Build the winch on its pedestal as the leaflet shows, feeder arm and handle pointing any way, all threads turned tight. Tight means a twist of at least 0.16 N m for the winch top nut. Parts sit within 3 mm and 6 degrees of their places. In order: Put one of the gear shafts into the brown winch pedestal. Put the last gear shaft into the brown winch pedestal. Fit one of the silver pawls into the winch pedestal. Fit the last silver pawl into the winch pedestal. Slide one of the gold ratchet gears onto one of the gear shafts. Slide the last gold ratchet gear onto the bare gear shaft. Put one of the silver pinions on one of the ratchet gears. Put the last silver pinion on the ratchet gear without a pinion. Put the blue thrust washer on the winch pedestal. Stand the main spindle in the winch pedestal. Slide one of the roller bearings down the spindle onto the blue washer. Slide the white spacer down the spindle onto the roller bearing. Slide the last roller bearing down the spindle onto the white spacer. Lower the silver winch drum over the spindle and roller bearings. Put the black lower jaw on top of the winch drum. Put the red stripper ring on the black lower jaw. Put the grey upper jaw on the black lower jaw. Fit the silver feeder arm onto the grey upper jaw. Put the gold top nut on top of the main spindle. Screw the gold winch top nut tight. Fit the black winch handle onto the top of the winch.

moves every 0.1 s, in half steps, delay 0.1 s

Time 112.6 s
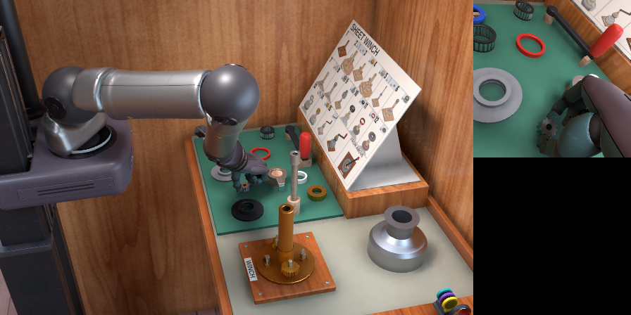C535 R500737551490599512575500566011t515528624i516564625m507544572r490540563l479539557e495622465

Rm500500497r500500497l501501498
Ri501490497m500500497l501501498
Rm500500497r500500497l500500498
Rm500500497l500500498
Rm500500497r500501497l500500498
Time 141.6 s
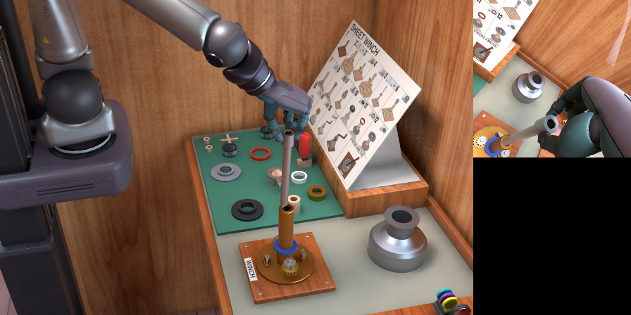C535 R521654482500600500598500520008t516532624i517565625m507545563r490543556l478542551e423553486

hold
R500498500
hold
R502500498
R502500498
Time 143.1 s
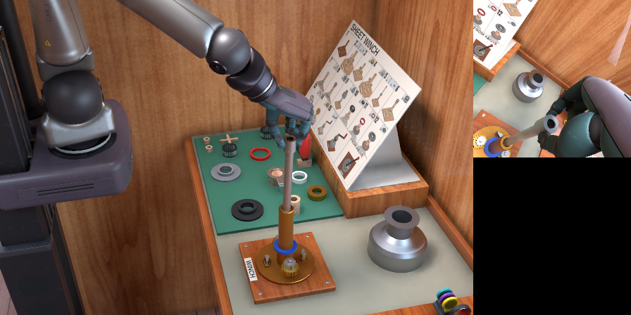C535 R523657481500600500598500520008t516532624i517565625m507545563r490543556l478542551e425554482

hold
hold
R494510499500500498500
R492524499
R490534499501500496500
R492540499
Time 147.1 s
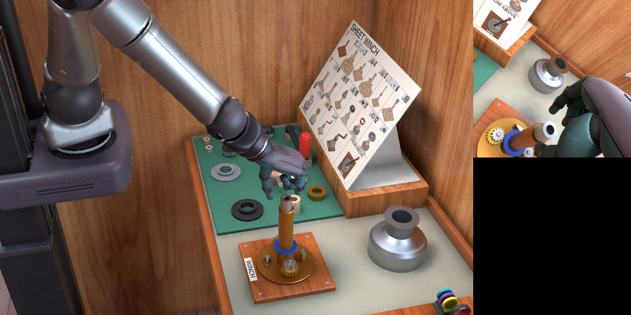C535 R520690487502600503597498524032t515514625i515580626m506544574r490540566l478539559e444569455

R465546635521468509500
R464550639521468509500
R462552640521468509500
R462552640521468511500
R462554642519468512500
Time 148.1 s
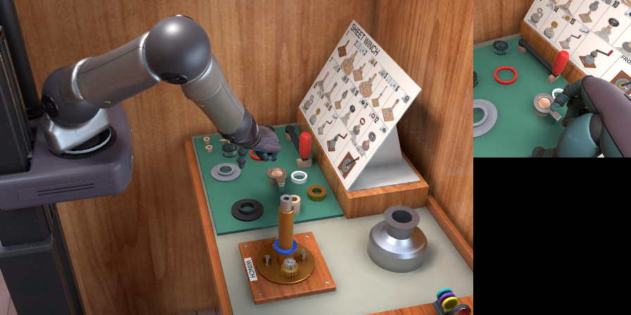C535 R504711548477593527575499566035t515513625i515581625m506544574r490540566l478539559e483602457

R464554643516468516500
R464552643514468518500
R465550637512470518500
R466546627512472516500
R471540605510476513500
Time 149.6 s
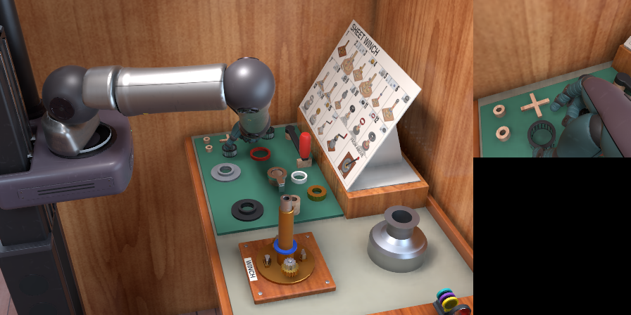C535 R491730593450582528548500588035t515513625i515581625m506544574r490540566l478539559e503631487

R490530503
R492526501
R492522501
R494514499
hold
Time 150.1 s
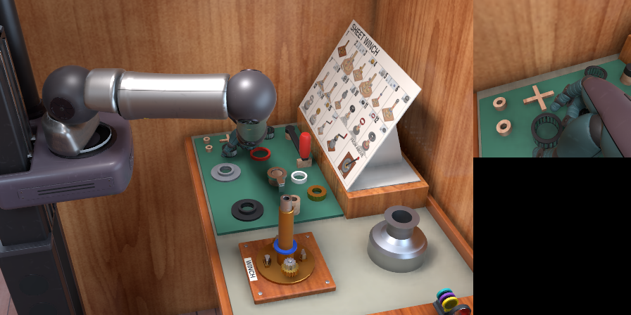C535 R490736594450582528548500588035t515513625i515581625m506544574r490540566l478539559e504637488

hold
Rt500506500i500495500
hold
Ri500495500
Rt500504500i500495500
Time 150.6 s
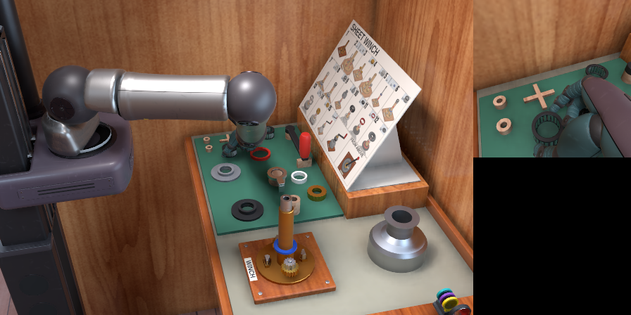C535 R490736593450582528548500588026t515518625i516575626m506544574r490540566l478539559e504637488

Rt500504500i500495500
Rt500504500i500495500
Rt500502499i500497499
Rt500507499i500493499m500500498r500500499l501500499
Rt501512498i501488498m500500497r500500497l501500497
Rt501513498i501487498m500500497
Rt501514497i501486497m500500497r500500497l501500497
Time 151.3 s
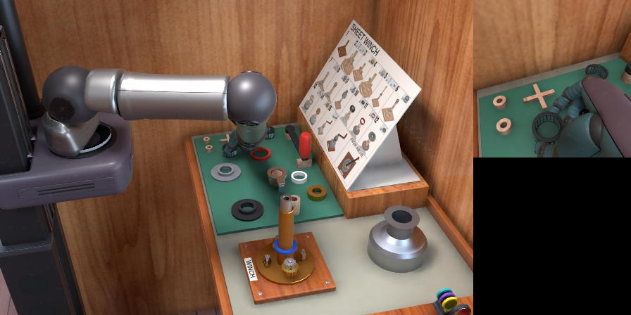C535 R490736593450582528548500588023t515520624i515572626m506544572r490540564l479539557e504637488

Rm500500497r500500497
Rt501514497m500500497l500500498
Rm500500497r500500497l500500498
hold
Rm500500497r500501497l500501498
hold
R500488498m500500497l500501498
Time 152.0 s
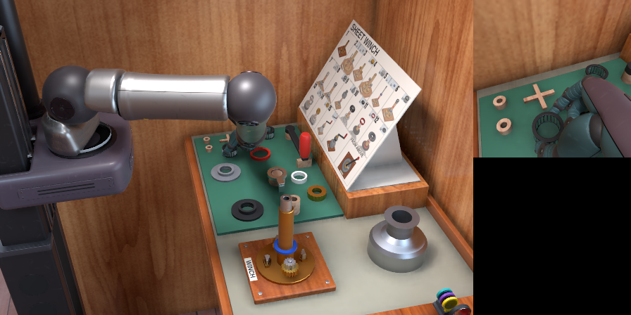C535 R490736593450582528548500588022t515520624i514572625m506544565r490541558l479540553e504637487

R501468494m500501498r500501499l500501499
R508450469500504500500
R517442428500508500500
R530438389500510500500t500514498m500501499r499501499l500501499e468430403
R535438365500512500500
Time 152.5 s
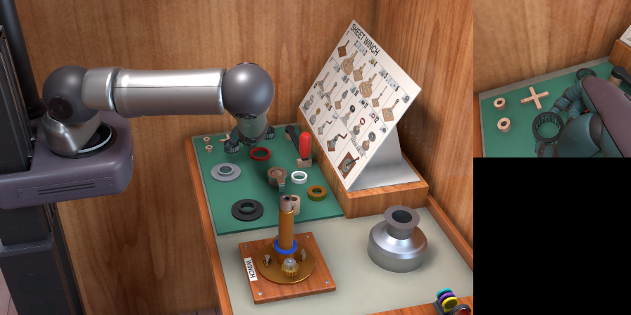C535 R493727584451582529551500586023t515520624i514572625m506545563r490542557l478541551e501627478

R538436356500512500500
R539436354500512502500
R539436354500512502500
R539436354500512500500
R539436354500512500500
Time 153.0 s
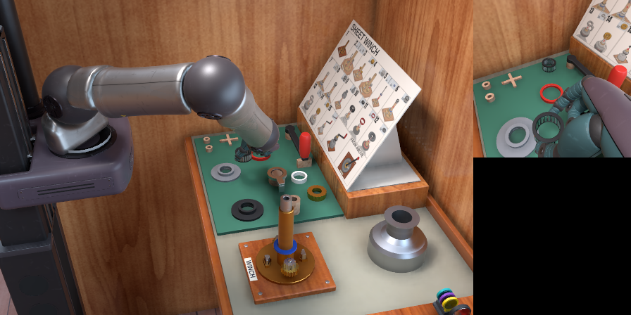C535 R502713553454582534559500581023t514520625i514572625m506545562r490542556l478542551e485611453

R536436355500512500500
R538436356500512502500
R538436356500512502500
R538436356500512500500
R538436356500512500500
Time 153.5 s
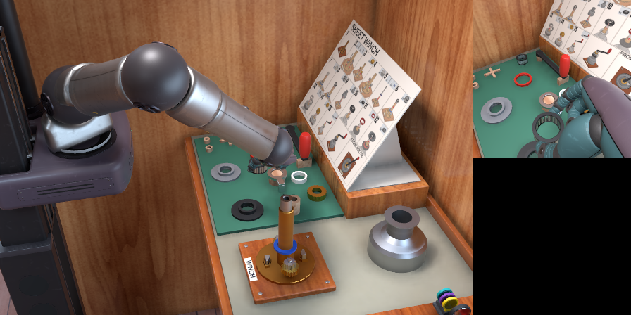C535 R511699521458582538567500575023t514520625i514572625m506545562r490542556l478542551e465599439

R538436356500512500500
R538438356500512502500
R538440360500512500500
R535442369500512500500
R527460395500510500500
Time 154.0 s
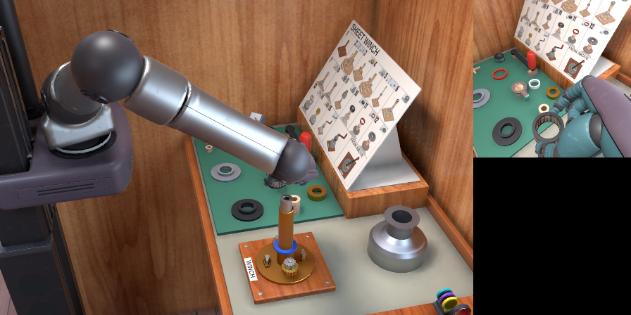C535 R519687493461582542573499569023t514520625i514572625m506545562r490542556l478542551e454593435

R517486430
R509506461
hold
hold
hold
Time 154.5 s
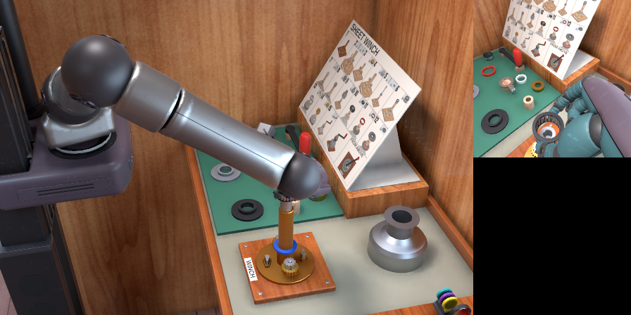C535 R522685481462582543575500566023t514520625i514572625m506545562r490542556l478542551e451594433

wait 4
R498498504
hold
hold
hold
R498502504
R498506504500500502500
R496524503
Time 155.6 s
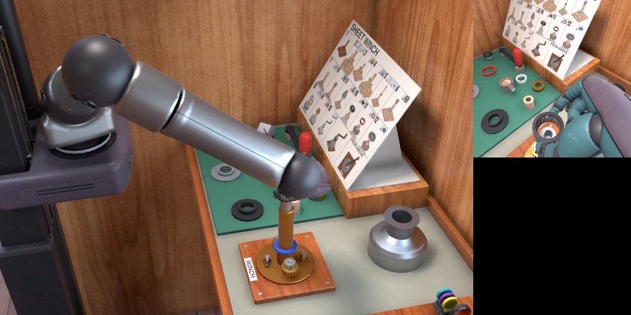C535 R522685481462582543575500566023t514520625i514572625m506545562r490542556l478542551e451594433

R498538502
R498542502
R498534502
R498524500
R496522499
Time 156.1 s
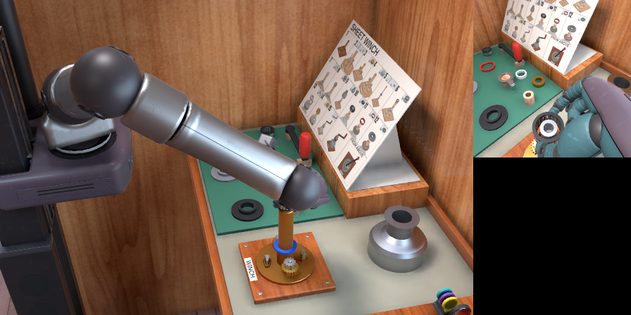C535 R522693482461581543575500566023t514520625i514572625m506545562r490542556l478542551e454599432

R498534502
R498550502
R498566502
R498572502
R496578501
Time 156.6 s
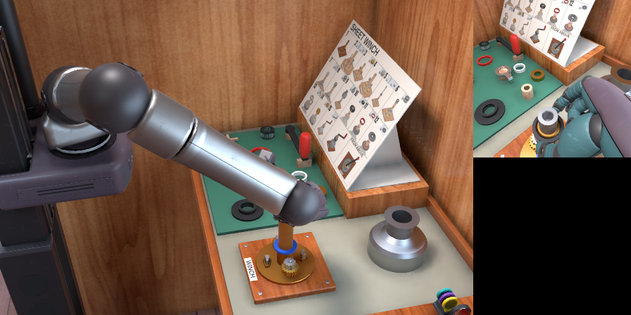C535 R522703482461581543575500566023t514521625i514572625m506545562r490542556l478542551e457606430

R496576501
R496566501
R498554502
R498538502
R498526502
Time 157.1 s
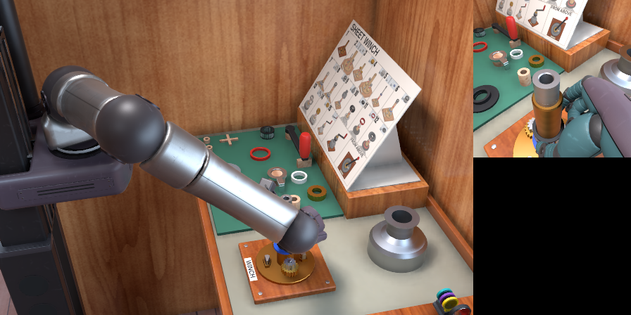C535 R522717482461581543575500566023t514521625i514572625m506545562r490542556l478542551e461616428

hold
hold
R498500502
hold
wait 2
Rt501507499i501493499
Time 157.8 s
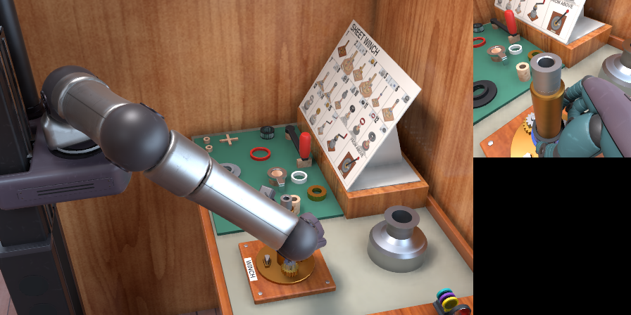C535 R522720482461582543575500566024t514520625i514572625m506545562r490542556l478542551e461618428

Rt499500500i500500501
Rt500498500i500502500
Rt500496500i500504500
Rt500493500i500507499m500499503r500499502l500499501
Rt501494500m500498507r501497503l501497503
Rt501497500m500498507r500499506l500499504
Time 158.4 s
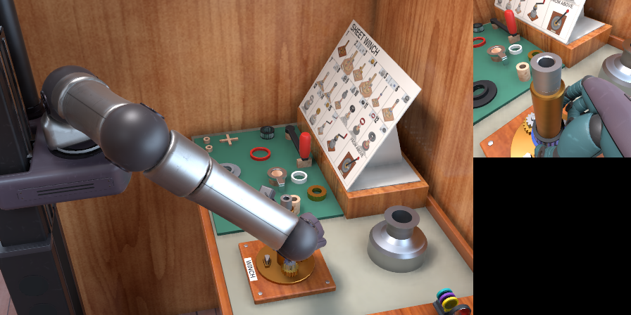C535 R522720482461582543575500566033t514514625i514580625m506544566r490541558l478540552e461618428

Rt501500500i501500500m500499507r500500504l500499503
Rm500500505r500499503l500501504
Rr500500502l501499504
Rr500500502l501499504
Rm500500501r500500502
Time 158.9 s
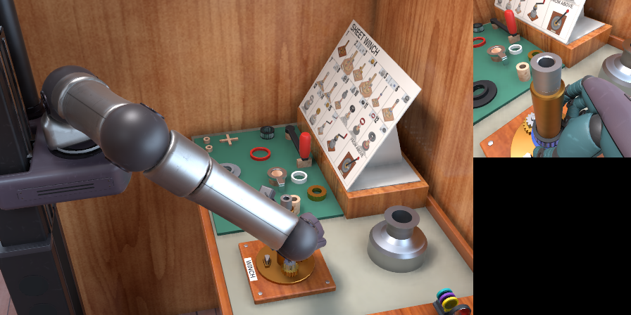C535 R522720482461582543575500566033t515513625i515580625m506543574r490540565l479539559e461618428

Rr500500502
hold
R498496498
R510486487r500500501
R525474477t501502500i500499500
R550470488t501501500
R569472515498502500500
